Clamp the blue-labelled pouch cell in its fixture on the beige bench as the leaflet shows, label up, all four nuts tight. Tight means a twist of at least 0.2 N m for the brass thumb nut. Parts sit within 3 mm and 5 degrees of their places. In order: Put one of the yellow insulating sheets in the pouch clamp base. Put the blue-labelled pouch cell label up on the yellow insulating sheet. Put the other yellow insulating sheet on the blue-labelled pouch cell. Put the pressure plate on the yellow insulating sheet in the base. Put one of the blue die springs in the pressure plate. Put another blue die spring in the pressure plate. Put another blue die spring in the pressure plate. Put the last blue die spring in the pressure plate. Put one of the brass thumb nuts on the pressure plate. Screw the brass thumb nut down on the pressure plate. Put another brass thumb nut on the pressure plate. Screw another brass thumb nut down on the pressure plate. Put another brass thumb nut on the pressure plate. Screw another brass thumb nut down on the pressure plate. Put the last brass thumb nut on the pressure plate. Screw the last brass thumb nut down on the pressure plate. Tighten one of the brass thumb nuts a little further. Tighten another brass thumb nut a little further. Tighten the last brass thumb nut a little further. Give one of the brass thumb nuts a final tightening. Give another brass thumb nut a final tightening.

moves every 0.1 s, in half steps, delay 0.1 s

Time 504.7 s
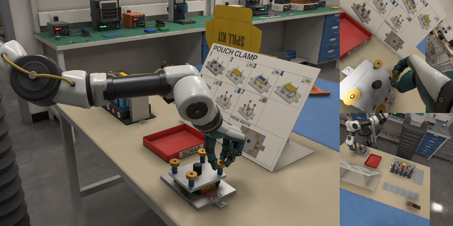C523 R528608427500600500582500557017t513530624i524562625m506563625r490541557l478541552e430552416

R496494500500522500500t505521493m500488494r500502499
R496494500500522500500t506524491i498488495m500486493
R496496500500524500500t507527489i497486494m500484492
R496494500500524498500t508530487i497485494m499482491
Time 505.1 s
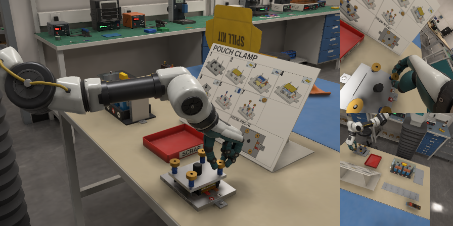C523 R528608427500600500591500542016t511531623i524561625m506563625r490543556l478541551e427556415

R496494500498524498500t510530487
R496494498498524500500
R498494498500522500500t512530487
R498494498500516500500
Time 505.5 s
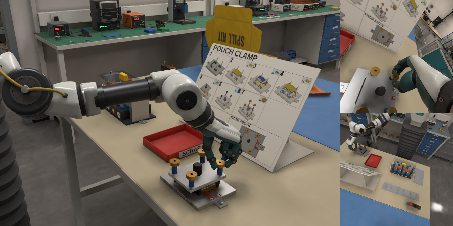C523 R528608427500600500596500526015t509531623i524560624m506563625r490543556l478541551e425558416

R496494498500512500500
R496494498500510500500t514530487
R498494498498508500500
R498494500498508500500
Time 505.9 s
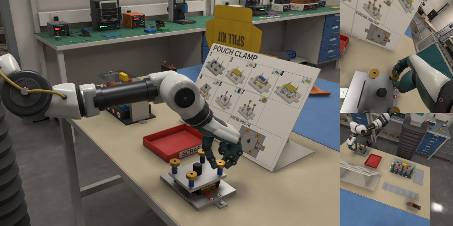C523 R528608427500600500598500519015t509532623i525561624m506563625r490543556l478541551e424559417

R498494500500510500500t516529487i496484494
R498494498500510500500
R496496500500500500500
Rt516530487
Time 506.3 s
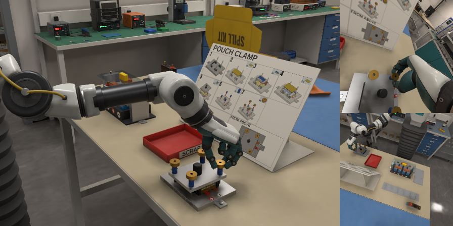C523 R528608427500600500599500514015t510532623i526561625m505562625r490543556l478541551e424560418

hold
Rt516530487i495483493
hold
Rt514526489i495485494m500485493
Rt507511497i498494498m500493498
Rt500499500i500501500m500501500
Rt500498500i501503500m500503500
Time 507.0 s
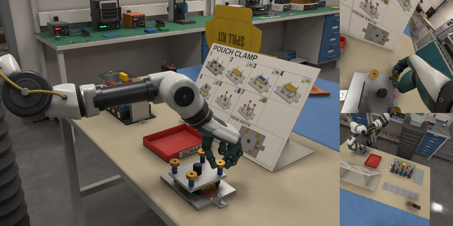C523 R528608427500600500599500516017t510530623i526562625m505563625r490543556l478541551e424559417

Rt501496500i501505500m500504500
Rt503488501i500512500m500512500r500498504l500499503
Rt504488501i498511500m501512500
Rt504492501m501507500r500498507l501498506
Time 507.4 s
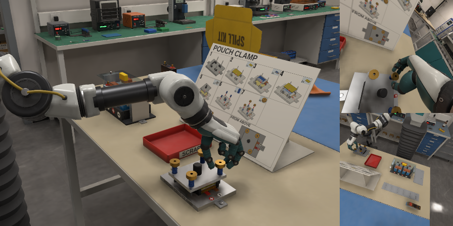C523 R528609427500600500599500515038t512520624i526573625m506574625r490541559l478541553e424560417

Rt503498500i498502500m501501500
Rr500499504l500500503
Rm500499500l500500502
Rr500500502l500500502
hold
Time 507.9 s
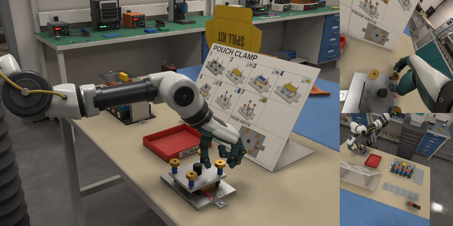C523 R528609427500600500599500515041t515518624i524575625m506575625r490540564l478539558e424560418

Rr500500502
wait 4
R498496500
hold
hold
R496470500500498500500
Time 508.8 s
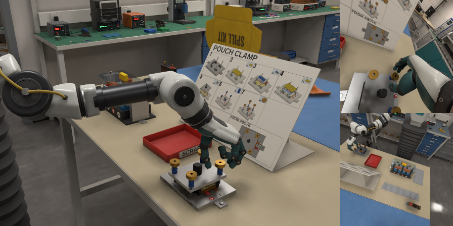C523 R528609427500600500599500515041t515518624i524575625m506575625r490540566l478539559e424559418

R496448500500492500500
R490446497500474500500
R482458495500454500500
R477474490500444500500
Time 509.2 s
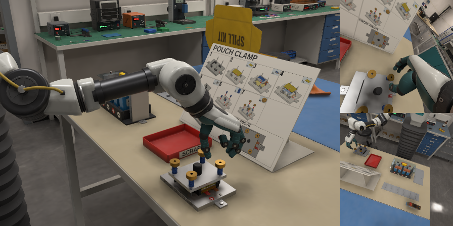C523 R527599426500600500594500533041t515518624i524575625m506575625r490540566l478539559e425556411

R471488488500440500500
R465496485500440500500
R462498481500440500500
R458500475502442502500
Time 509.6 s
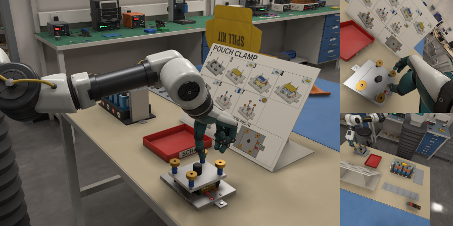C523 R521599423500600499571500570041t515518624i524575625m506575625r490540566l478539559e425551403

R456504471502442502500
R453516466500442500500
R457530467500448500500
R468538478500466502500
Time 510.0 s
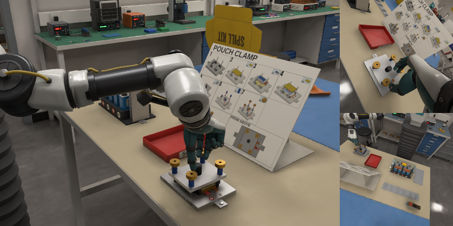C523 R512603416501600499537500593041t515518624i524575625m506575625r490540566l478539559e426547400

R483538493502484502500
R492524499
hold
hold
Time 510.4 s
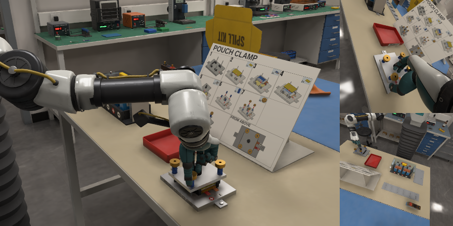C523 R510609415500600500530500595041t515518624i524575625m506575625r490540566l478539559e429546404

hold
hold
Rt500504500i500496500m500495500
hold
Rt500504500i500496500m500495500
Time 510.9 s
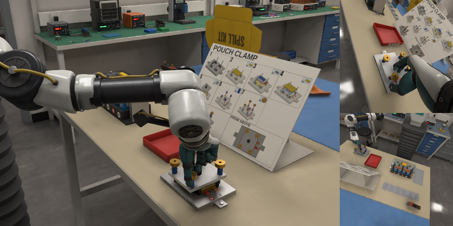C523 R510609415500600500530500595037t515520624i524573625m506573625r490540566l478539559e429546404

Rt500503500i500496500m500495500
Rt500503500i500496500m500495500
Rt500503500i500496500m500495500
Rt500503500i500496500m500495500
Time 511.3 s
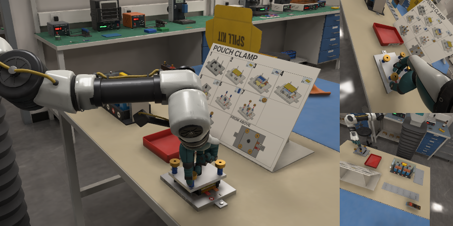C523 R510609415500600500530500595028t515524624i524568625m506566625r490540566l478539559e429546404

Rt500503500i500496500m500495500
Rt500503500i500496500m500495500
Rt500498500i500496500m500500499
Ri500496500m500500499
Rt500507499i499498499m500495498r500500499
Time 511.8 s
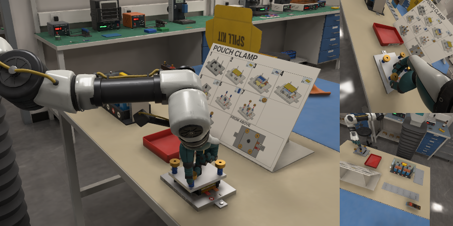C523 R510609415500600500530500595023t515525624i524563625m506563625r490540566l478539559e429546404

Rt502521494i498492497m499489496r500500497l501500498
Rt503532488i498486494m499484493
Rt502525492i498488496m499487495r500500497l501500497
Rt502522493i498489497r500500497
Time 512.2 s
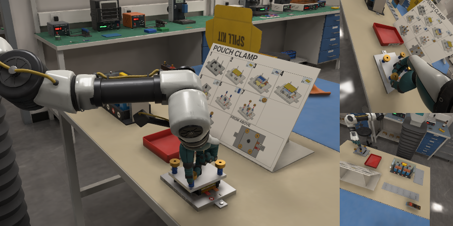C523 R510609415500600500530500595017t515529624i524562625m506561625r491540563l479539557e429546404

Rl500500498
Rr500500497l500500498
Ri499489496l500500498
R496496502498502500500m500488494r500500497l500501498
R496496500498510498500
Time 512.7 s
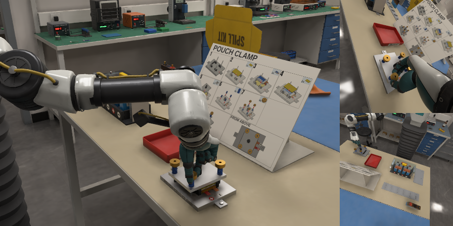C523 R510609415500600500530500595017t515529624i524562625m506560625r491540560l479540554e429546404

R496496500500518498500i498490496r499501498l500501498
R496494500500522500500
R496494500500524500500t503525491i497489496m499486494l500501498
R496496500500524500500t505529488i497487495m499484492r500501499
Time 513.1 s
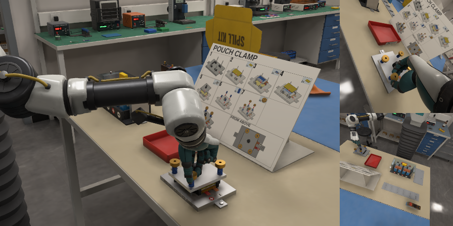C523 R510609415500600500542500591017t513529624i524561625m506561625r490540557l478541552e423549398

R496494500500522500500t506532487i497486495m499482491l500501499
R498494500500522500500t508531487r500502499
R498496500500522498500
R498496500500518498500t510531487
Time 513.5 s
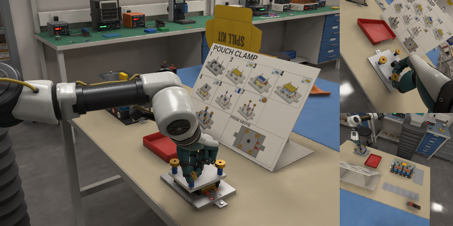C523 R510609415500600500557500582017t511529624i524561625m508561625r490542556l478542551e419550393

R496496500500512500500
R496496502500508500500
R494494502500508500500
R494494502500508500500t511531487i497485494
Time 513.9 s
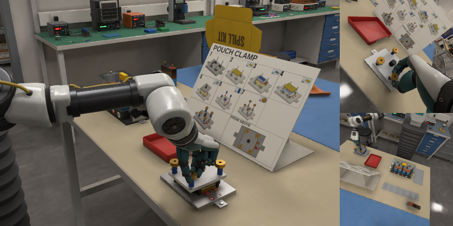C523 R511609415500600500563500577016t511530623i524561625m507560625r490542556l478542551e417551391

R494496502500508500500
R494496502500514500500
R494494502500518500500
R494494502500514500500t513531486
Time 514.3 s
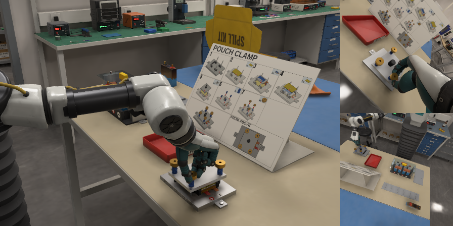C523 R511609415500600500570500572016t511530623i523562625m507560625r490542556l478542551e415551389

hold
hold
R494496504500510500500
R494496504500518500500t515531487i498484494m498482491
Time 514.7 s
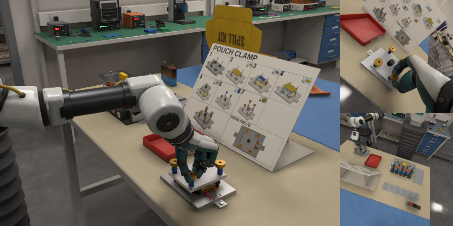C523 R511608415501600500573500568015t511530623i523562625m507560625r490542556l478542551e414551389

R494494504500522502500
R494496504500524502500
R492496505500524500500t516532486m495481490
R490494505500522500500
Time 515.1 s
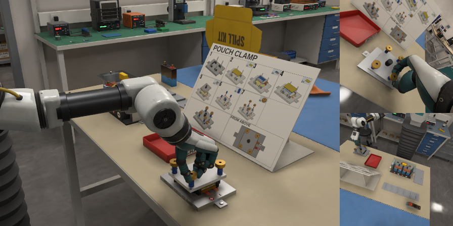C523 R511608414500600500583500556015t510530623i525561625m511560625r490542556l478542551e412552387

R491496507500514502500t517532486m494481489
hold
Rt518532486
hold
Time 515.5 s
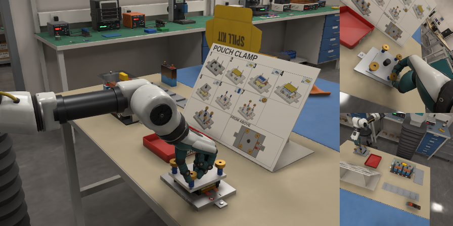C523 R511608414500600499587500549013t512531623i525562625m510557623r490542556l478542551e411553387

R494494502500500500500t518531485i496483493m495485492
hold
Rt516531485i496480492m499497499
Rt513528487i497480492
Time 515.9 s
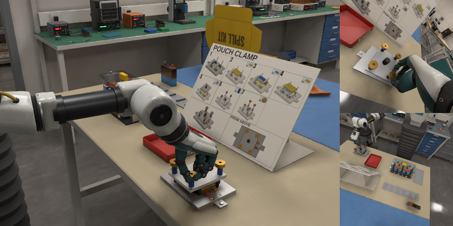C523 R511608413501600499587500549005t515533623i524565626m505542615r490542556l478542551e411553387

hold
R498496502500500500500t514528487i496479492m501500501
hold
hold
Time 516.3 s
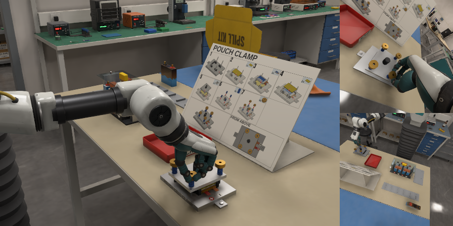C523 R511609412501600499587500549006t516534623i524565625m505546619r490542556l478542551e411552387

Rt510525488
hold
hold
Rt506519493i499483495m500497499
Rt502505499i500496499m500499500
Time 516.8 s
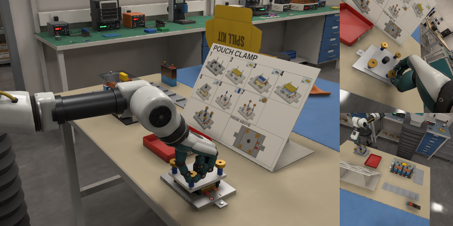C523 R511609412501600498587500549005t518535622i522565625m506545619r490542556l478542551e411553387

Rt500498500i500502500m500502500
Rt501497500i499504500m500506501
Rt502495500i500507500m501512502r500500501l500500501
Rt501486501i500514500m501524505r500499502l500498504
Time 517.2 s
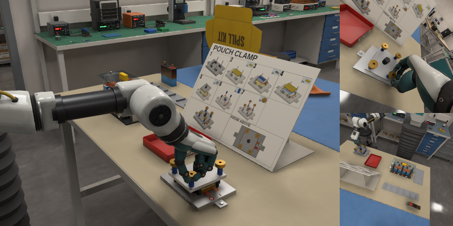C523 R511608413501600499587500549014t517530623i522569626m506549618r490542556l478542551e411553387

Rt499485501i501508500m501525506r500498506l500499503
Rt498490501i501502500m500527505r500499504l501498505
Rt498498500i501497500m500510502l500500503
Rm500502501r500500502l500500503
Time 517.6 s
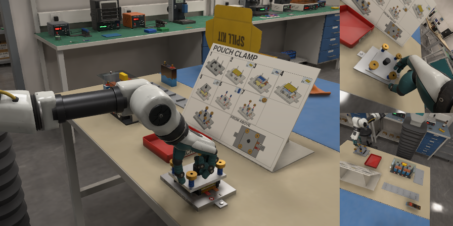C523 R511608413501600499587500549045t516517624i523576626m507579625r490541561l478540556e411553387

Rm500496500l500500502
Rr500500502
Rr500500502
Rr500500502l501500501
Rr500500502
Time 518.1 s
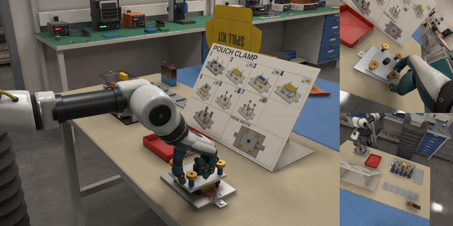C523 R511608413501600499587500549042t515518624i523575626m507575625r490541565l478540559e411553387

R496496506
R489496519502500502500l500499501
R486496527504500502500
R489496519
hold
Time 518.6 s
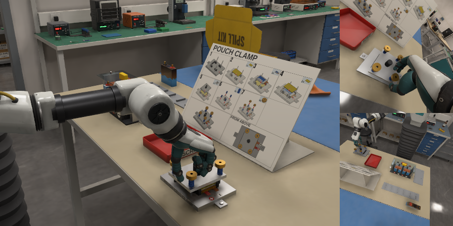C523 R509608417500600501587500549042t515518624i523575626m507575625r490541565l478539560e410554387

hold
hold
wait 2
R500496502
hold
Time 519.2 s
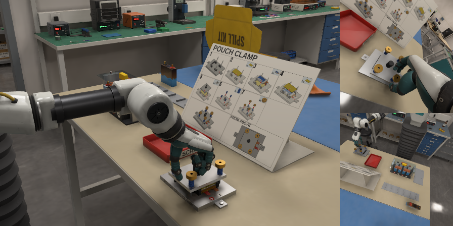C523 R509608417500600501587500549042t515518624i523575626m507575625r490541566l478539560e411554388

R498498502
hold
hold
R500496494
R501496488
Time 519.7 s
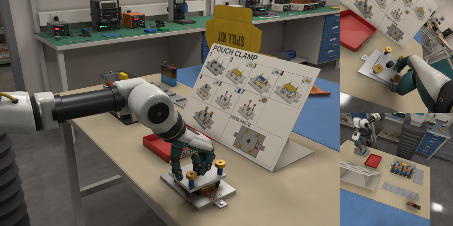C523 R510609417500600501587500549042t515518624i523575626m507575625r490541566l478539560e411554388

R501496490
R500496496
R498494500500502500500
hold
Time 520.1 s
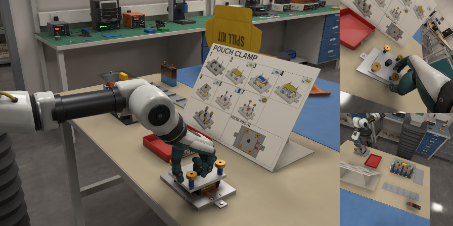C523 R510609415500600501587500549042t515518624i523575626m507575625r490541566l478539560e411553387

R498496502
Rt500504500i500494500m500495500
hold
Rt500504500i500494499m500495500
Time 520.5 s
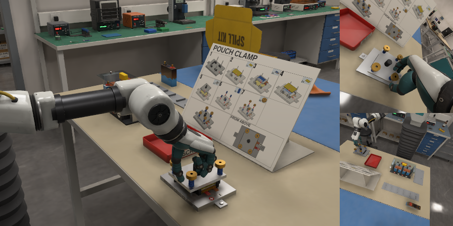C523 R510608415500600501588500548035t515521624i523571626m507571625r490541566l478539560e411553387

Rt500504500i500494499m500495500
Ri500494500m500495500
Rt500504500i500496500m500495500
Rt500504500i500496500m500495500
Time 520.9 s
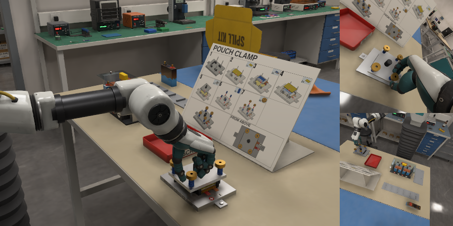C523 R510608415500600501588500548025t515525624i523564625m507566625r490541566l478539560e411553387

Rt500504500i500495500m500495500
Rt500504500i501500500m500497500
Rt500506499i500498499m500497499
Rt502519495i499492497m499491496r500500498l501501498
Rt503530488i497485494m499485492r500500497
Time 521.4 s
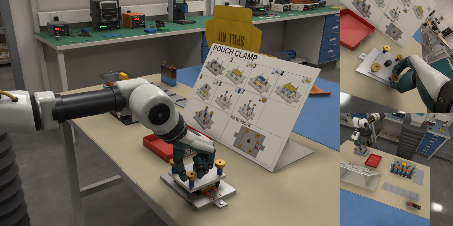C523 R510608415500600501588500548020t515528624i524563625m507563626r490541565l478539560e411553387

Rt504533486i497484494m499483492l501500497
Rt503533486i497483494m499482492r500500497l500500497
Rt502525491i498487496m499485494r500500497
Rt501522492i499488496m499486494l500500498
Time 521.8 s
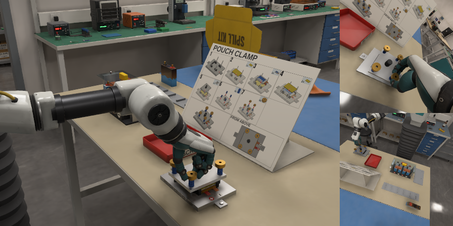C523 R510608415500600501587500548017t516530624i523561625m506563625r490541562l479540556e411553387

Rt502526490i498487495m499485493r500500497l501501498
Rt501523491i498489496m500487494l501501498
R498496500500508500500r500501497l500501498
R498496500500516500500t501526490i498487496m500485494l500500498
